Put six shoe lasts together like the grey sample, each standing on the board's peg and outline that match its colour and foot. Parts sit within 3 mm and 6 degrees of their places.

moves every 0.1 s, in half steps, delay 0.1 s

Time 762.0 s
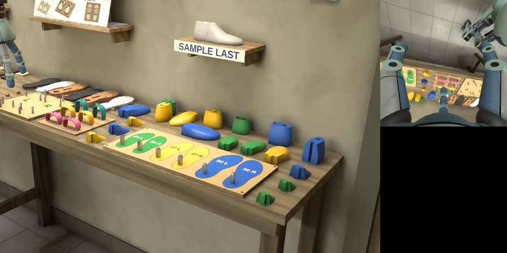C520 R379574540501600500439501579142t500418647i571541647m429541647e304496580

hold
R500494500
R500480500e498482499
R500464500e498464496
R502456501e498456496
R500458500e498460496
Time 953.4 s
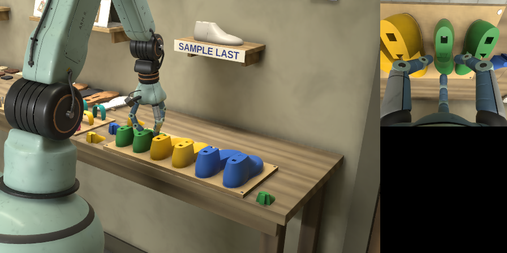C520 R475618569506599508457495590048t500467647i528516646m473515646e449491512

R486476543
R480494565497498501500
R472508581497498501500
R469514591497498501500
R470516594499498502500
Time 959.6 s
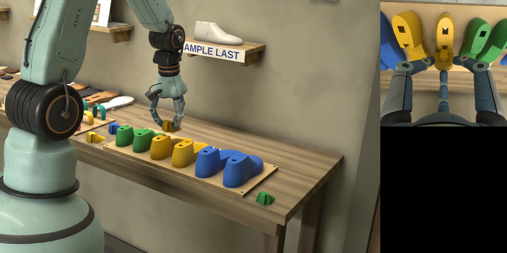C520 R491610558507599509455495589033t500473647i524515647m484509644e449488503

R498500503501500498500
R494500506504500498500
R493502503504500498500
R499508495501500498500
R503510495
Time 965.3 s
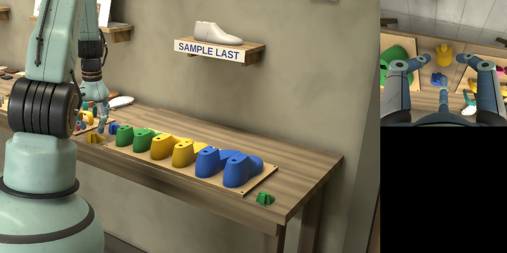C520 R430624582502600504444498583058t500463647i532518647m468519647e436495524

R499530497
R501520498
R500510500
hold
hold
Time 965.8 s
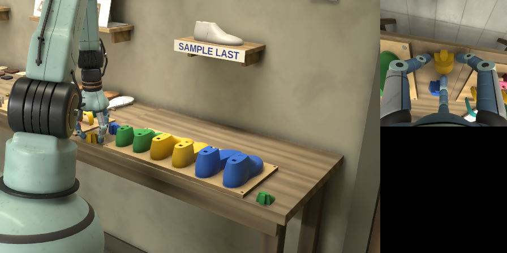C520 R430631582502600504444498583058t500463647i532518647m468519647e436498529

Rt500506500i494497500m506497500
Rt500512500i489494500m511494500
Rt500504499i498499499m502498499
Rt500505499i493496498m507496498
Rt500507497i491494496m509495496
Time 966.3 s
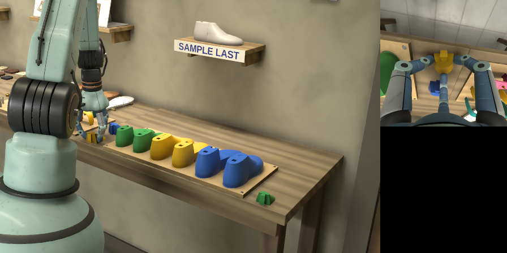C520 R430631582502600504444498583044t500470647i526516647m474515647e436498529

Rt500507498m509495497
Rt500505499i494496498m505497499
Rm503498500
Ri494495498
Ri495495498
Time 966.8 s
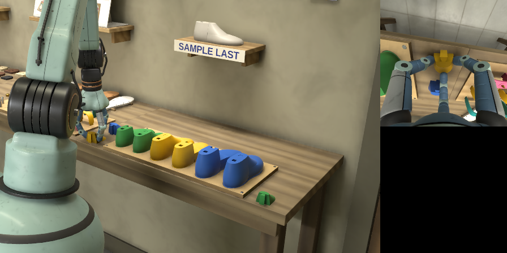C520 R430630582502600504444498583038t500471646i523515646m479512645e436498528

R500494500
R500484500
R503468499t500507498i494494498m504498499
R509456496t500508498i493493498m504498499
R526448488500502500500
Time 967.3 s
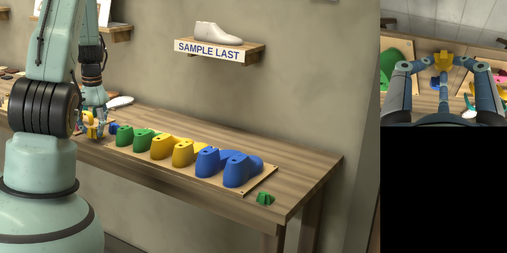C520 R430625581502600504444498583035t500472646i523515646m482511645e436496526

R545448480
R566448472501504498500i493491496
R583450463501506498500
R587458459501506498500
R590466458501506498500
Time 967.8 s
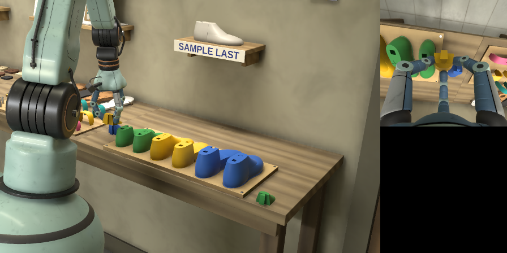C520 R447611574503600505447497585033t500472647i523515646m484510644e440489511

R596480457502508497500
R598492456502508497500
R598496456502506497500i494490497m500500499
R599500455502506497500
R598502454501506498500
